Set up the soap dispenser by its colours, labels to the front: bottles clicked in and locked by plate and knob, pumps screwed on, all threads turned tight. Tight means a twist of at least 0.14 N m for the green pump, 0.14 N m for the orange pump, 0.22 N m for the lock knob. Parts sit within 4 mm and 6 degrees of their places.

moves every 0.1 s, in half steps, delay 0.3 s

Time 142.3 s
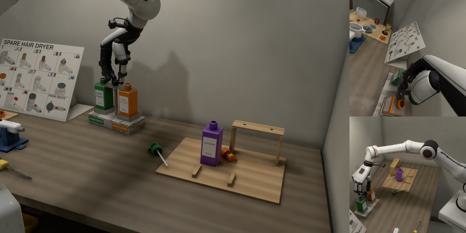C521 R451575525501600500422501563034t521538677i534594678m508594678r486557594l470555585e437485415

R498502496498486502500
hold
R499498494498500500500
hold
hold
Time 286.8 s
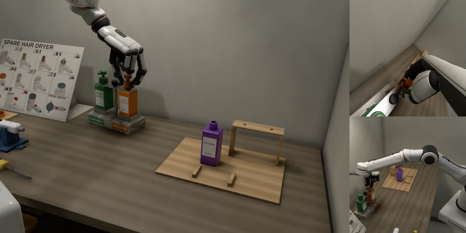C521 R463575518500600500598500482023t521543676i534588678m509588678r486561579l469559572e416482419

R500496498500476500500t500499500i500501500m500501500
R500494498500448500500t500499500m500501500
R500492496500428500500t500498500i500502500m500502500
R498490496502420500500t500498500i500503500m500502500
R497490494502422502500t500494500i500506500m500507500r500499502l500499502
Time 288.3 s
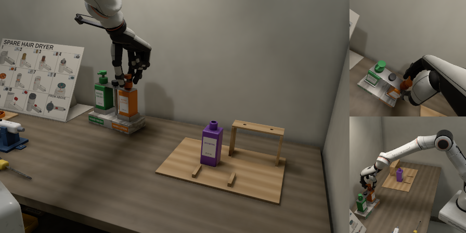C521 R463574517501600499543501590039t521536677i534596678m509597678r486558592l469556582e423462398

R502498498502464502500
R500498498502462502500
R500496498500458502500
R500498498500452502500
R502498498500444502500
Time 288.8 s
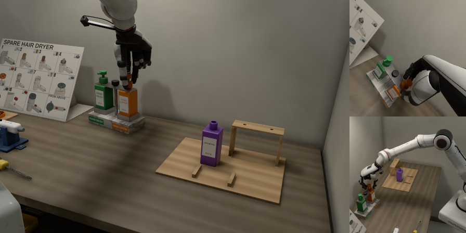C521 R464574517501600499511501599039t521536677i534596678m509597678r486557594l470555584e427463398

R502498498500438504500
R502498498500430504500
R500502498500424504500
R500504498500424504500
R500504498498430502500
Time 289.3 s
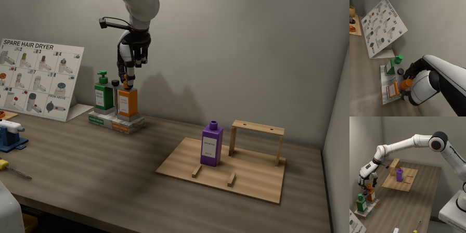C521 R464574517502600499460502592039t521536677i534596678m509597678r486557594l470555584e435470403

R500502496498444502500
R500500496498468504500
R500500496
hold
hold
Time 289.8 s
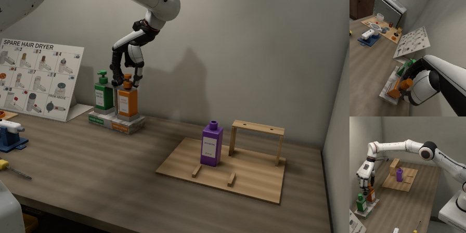C521 R464575518501600500414501551039t521536677i534596678m509597678r486557594l470555584e444491415

Rt500504500i500497500m500496500
Rt500505500i500495500m500494500
R500498496500502500500t500505500m500494500
Rt500505500i499495500m500494500
R500496496500502500500t500504500i500495500m500494500
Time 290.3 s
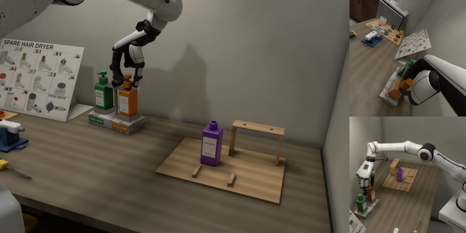C521 R464575517500600499413500550035t521538677i534595678m509594678r486557594l470555584e445495417

R500496498500502500500t500504500i500495500m500499499
R500498498500502500500t500502499i500499499m500497498
R502498496500508500500t500506498i499499499m500496498r500500497l500500498
R500496496502528500500t500507498i499498499r500500496l501501496
R500496496502550500500r500500496
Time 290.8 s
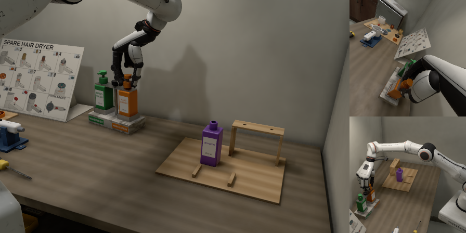C521 R464575517500600499414501551025t521543677i534589678m509589678r486557594l470555584e445494416

R500496496502564498500t501507498i499497499m499496498r500500496l501501496
R500496498502574498500t501508498m499495498r500500496l501501497
R500496496502576498500t501509498i499496499r500500496l501501497
R500494496502572498500r500501496l500501497
R500496498502566498500r500501496l500501497
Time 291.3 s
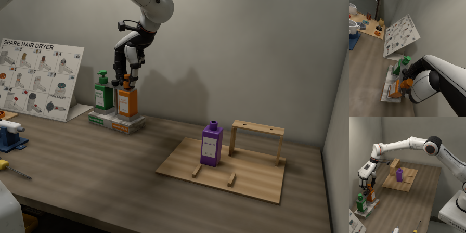C521 R464576517500600499442501581024t521544676i534589678m509588678r486557588l470557579e441480409

R500496498502556498500r500501496l500501497
R500496498502548498500
R500496498500542498500r499501497l500501498
R498494498500538496500
R500496498500534496500
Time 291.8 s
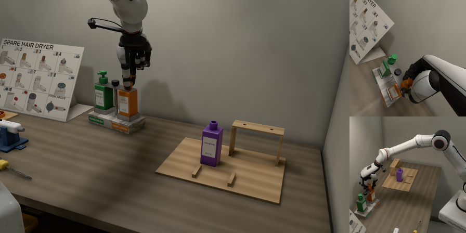C521 R464576517499600499500501600023t522544676i533589678m509588678r486558582l470558574e431466400

R500496498500534498500r500502499l500500499
R500496498500534500500
R498496498500534500500
R500496498500536498500
R498496498500538498500
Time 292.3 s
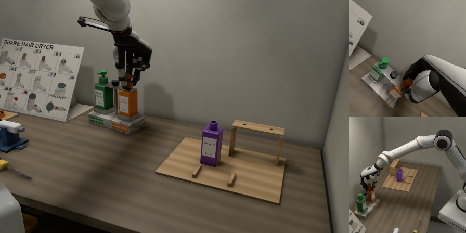C521 R463575517500600499535501594023t521544676i533589678m508588678r486560580l469559572e425463398

R500496498500542498500
R500496498498552498500
R500496498498566500500
R500496500500574498500
R500496500500580498500
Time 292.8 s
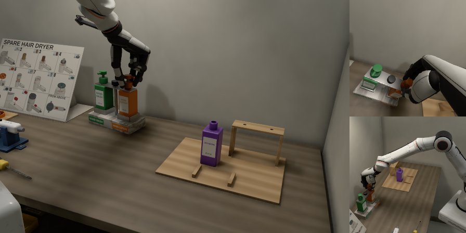C521 R463575517499600500567500575023t521544676i533589678m508588678r486560580l469559572e421463399

R500496498498582498500
R500498498498578500500
R500498498498570500500
R498496498496550500500
R498498498496522500500
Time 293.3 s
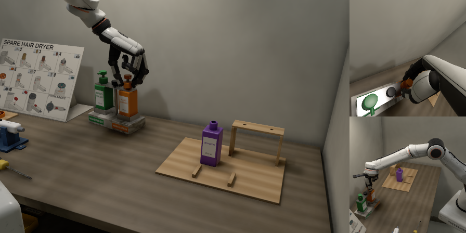C521 R463575518500600501599500512023t520543677i533588678m508588678r486560580l469559572e416472411

hold
hold
R500496496500502502500m500496499r499501500
R500496496500504502500t501504499i500499500m500498500
R500496496500502500500t500499500i499500500m500500499r500499500
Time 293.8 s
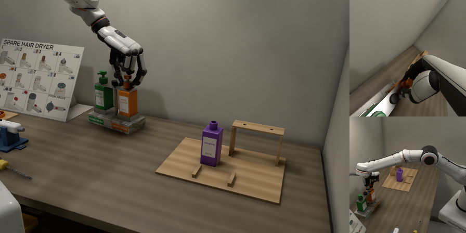C521 R463575518501600500599499483023t520543677i533588678m508588678r486560580l469559572e416483419

R500494496500478500500i500501500m500501500r501499500
R500492496500448500500t500498500i500502500m500502500
R500488496500428500500t500498500i500502500m500502500
R499490494502420500500t500497500i500503500m500503500
R499492494502420502500t501495500i500505500m500506500r499499502l500499502
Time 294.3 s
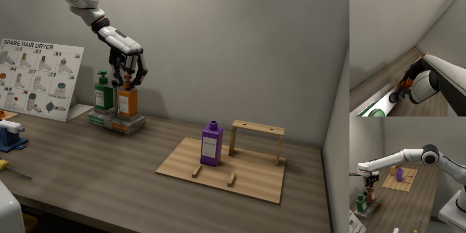C521 R463575518500600499600500494027t520542677i533590678m508590678r486560580l469559572e416481418

R499496494502426502500t501496500r499498509l501497507
R500498496502430502500t501498500i501503500r499499507l501498505
R499498494502438502500r500499504l501498508
R502496496502448502500r500500503
R502496496502456502500i500501500l501499505
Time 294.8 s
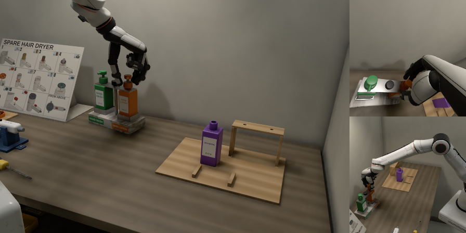C521 R463574517500600499579501562038t521536677i533595678m508596678r486558585l469557577e418465403

R502496496502460502500r500500503
R502498496502464502500r500500503l501500502
R502500496502466502500r500500503
R502500496500466502500
R502498496500466502500r500499502
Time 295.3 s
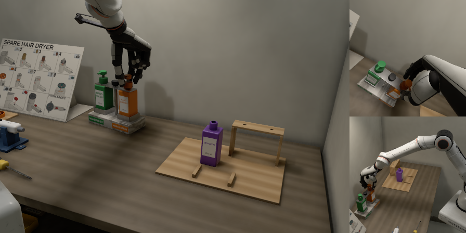C521 R463574517501600499543501590039t521536677i534597678m508596678r486558591l470555584e423462398

R500498496502464502500
R500498498502462502500
R502498498500458502500
R500500498500452502500
R500500498500444502500
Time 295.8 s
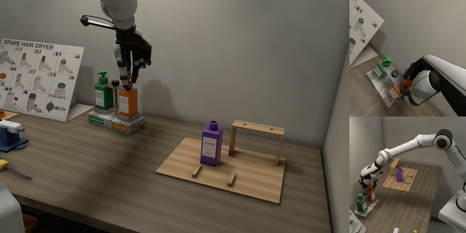C521 R464574517501600499511501599039t521536677i534597678m508596678r486557594l470555585e427463398

R500498498500436504500
R502500498500430504500
R500504498500424504500
R500506498500424504500
R500506496498430502500
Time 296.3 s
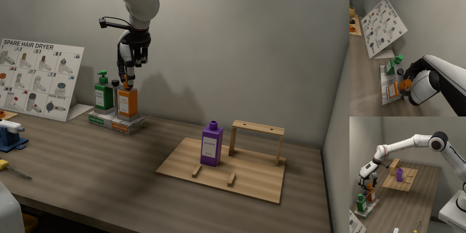C521 R464574517502600499460501591039t521536677i534597678m508596678r486557594l470555585e435470403

R500506496498442502500
R498502496498468504500
R498500496498490504500
hold
hold
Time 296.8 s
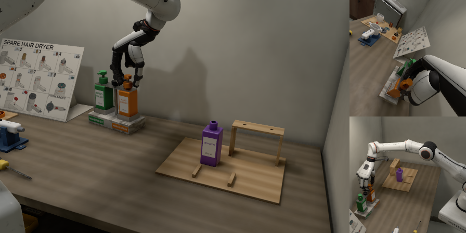C521 R464575518501600500414501551039t521536677i534597678m508596678r486557594l470555585e444491415

Rt500504500i500497500m500496500
R500498496500502500500t500506500i500495500m500494500
hold
R500498498500502500500t500505500i500495500m501494500
R500498498500502500500t500504500i500495500m501494500
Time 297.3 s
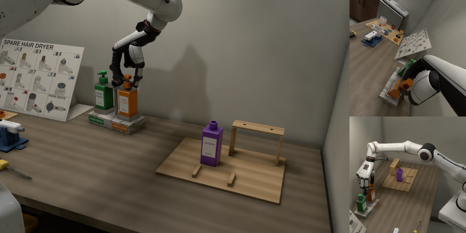C521 R464575517500600500413500550035t521538677i534595678m508594678r486557594l470555585e445494416

R500498496500502500500t500504500i500495500m500499500
R500498496500502500500t500502499i499500500m500498499
R502498496500508500500t501506498i499499499m499496498r500501498l500500498
R500498496500528500500t501509497i499497498m500494497r500500496l501500496
R500496496500550500500t501507498i500497499m500495498r500500496
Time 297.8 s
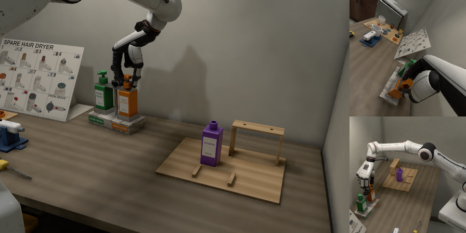C521 R464575517500600499414501551025t521543677i534589678m509589679r486557594l470555585e445494416

R500496496502566500500t501507498i500497499r500500496l501501496
R500496496502574498500t501508498i499496499r500500496l501501496
R500496496502576498500t501509498m499495498r500501496
R498496496502572498500r500501496l500501497
R498496496502564498500r500501496l500501497
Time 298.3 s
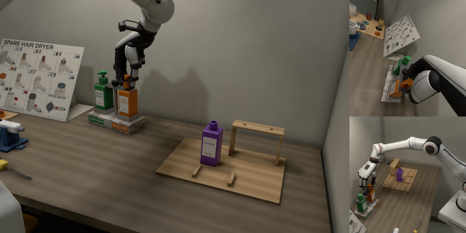C521 R464576517499600498442501582024t521544676i534589678m509588678r486557589l470556580e441481409

R500496498502558498500r500501496l500501497
R500496498502550496500
R498496498502542496500r499501497l500501498
R498496498500536498500
R500496498500534498500r499502498l500501498
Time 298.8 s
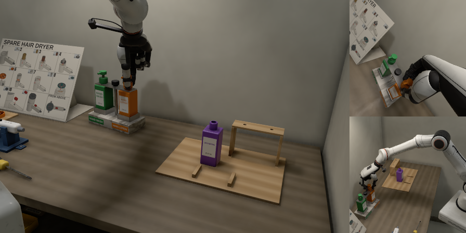C521 R464576517499600499501501600023t521544676i533590678m508588678r486558582l470558575e431466400

R498496498500534498500
R498496498500534498500
R500496498500534498500
R500496498500534498500
R498496498500538498500
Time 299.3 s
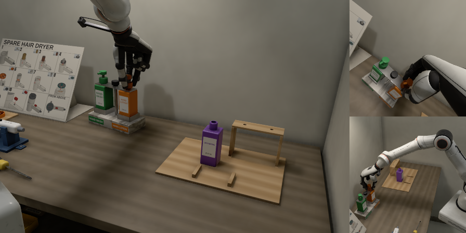C521 R463576517499600500535501594023t521544676i533589678m508588678r486560580l469559572e426463398

R500496498500542498500
R500496500498548498500
R500496500498562498500
R500496500498574498500
R500496500498578498500
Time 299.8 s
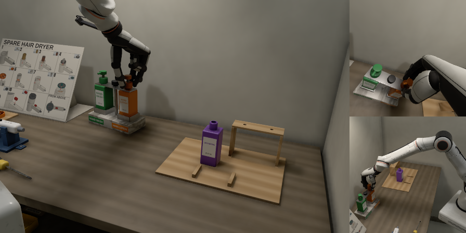C521 R463576517499600500566500575023t520544676i533589677m508588678r486560580l469559572e421463399

R500496500498580498500
R500496498498578498500
R500496498498572498500
R498496498498552500500
R500496498498524500500
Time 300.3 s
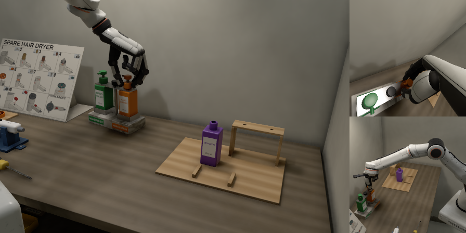C521 R463576518499600500599500513023t520543676i533589677m508588678r486560580l469559572e416472410

R500496498
hold
hold
R500496498500502500500t502505499i500498500m500498500
Rt499500500i500500501m500499500
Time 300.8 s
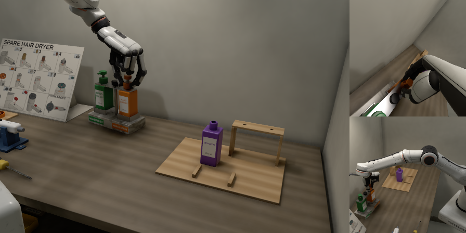C521 R463576518500600500598500482023t520543676i533589677m508588678r486560580l469559572e416483419

R500494498500478500500t500499500i500501500m500501500
R500490496498448500500t500498500i500502499m500502499
R499488494500428502500i500503499m500502499
R499488494500420502500t500498500i500503500m500502500
R499490494502422500500t501495500i500505501m500506501r500500504l501498505
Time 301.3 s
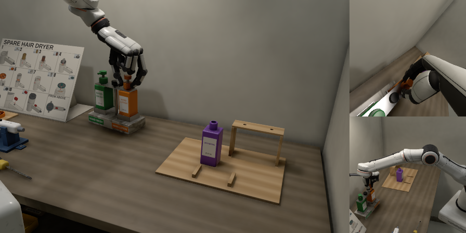C521 R463575518501600500600499494026t519542677i533589678m508589678r486560580l469559572e416481418

R499494494502426500500m500506500r500498505l500498504
R499498494502430502500t502497500m501504500r501496506l501498508
R502498496502438502500i500501500r500498507
R504496496502448502500t501500500i500501500r500500506l501500503
R502496496502456502500r500501505l500500502
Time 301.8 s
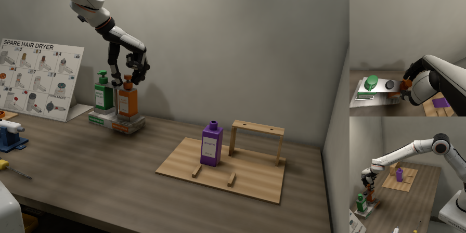C521 R463574517501600499579500562038t520536677i533595678m508596678r486558584l469557576e418465403

R502496496502460502500r500500503l500500502
R502498496500464502500r500500503l500500502
R504498496500466502500l501500502
R502500496502466502500
R502500496502466502500l501499501
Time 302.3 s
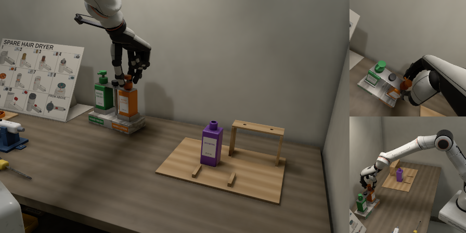C521 R463574517501600499543500590039t521536677i533596678m509597678r486557592l469556582e423462398

R502498496500464502500l500499501
R500498498500462502500
R500498498500456502500
R500498498500452504500
R500498498500444504500
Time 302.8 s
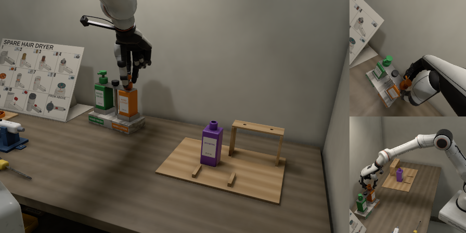C521 R464574517502600499511501599039t521536677i533596678m509597678r486557594l470555584e427463398

R500498498500438504500
R500500498500430504500
R500504500500424502500
R500506500500424502500
R500506498498430504500
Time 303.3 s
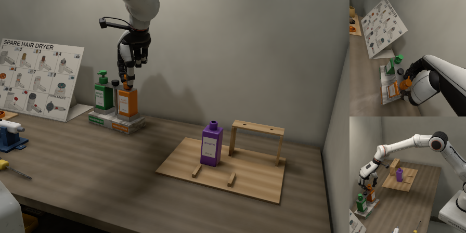C521 R464574517502600499460501592039t521536677i533596678m509597678r486557594l469555585e435470403

R500504496498442504500
R500502496498466504500
R498500496
hold
hold
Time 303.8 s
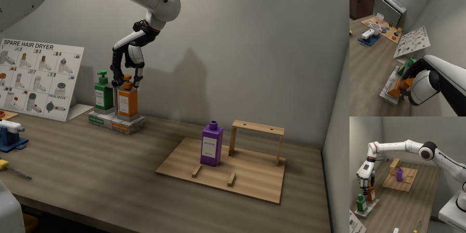C521 R464576518502600500414501551039t521536677i533596678m509597678r486557594l469555585e444491415

Rt500503500i500497500m500496500
R500498498500502500500t500505500i500495500m500495500
Rt500505500i500495500m500495500
Rt500504500i500495500m500495500
R500496496500502500500t500504500i500495500m500495500
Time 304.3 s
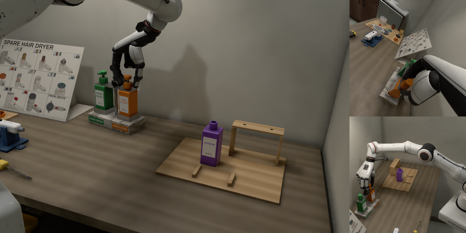C521 R464576517500600499413501550036t521538677i533595678m509594678r486557594l469555585e445495417

Rt500504500i500499500m500494500
R500498496502502500500t500501499i500498499m500499499
R500498496502508500500t500504499i500496499m500497498r500500498l501501499
R502498496500528500500t501508498i499495499m500496498r500500496l501501496
R502498496500550500500t501510498i499495499m499495498r500500496
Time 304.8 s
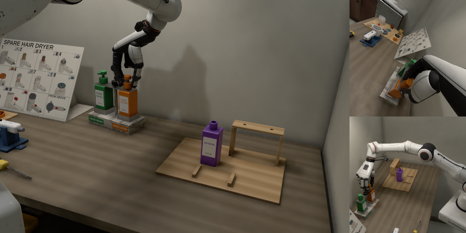C521 R464576518500600499414501551026t521542677i534590679m509589679r486557594l469555585e445494416

R500496496502566500500r500500496l501501496
R500496496502574500500r500500496l501501496
R500496496502576498500t502508498r500500496
R500496496502572498500r500501496l500501497
R498496496502566498500r499501496l500501497
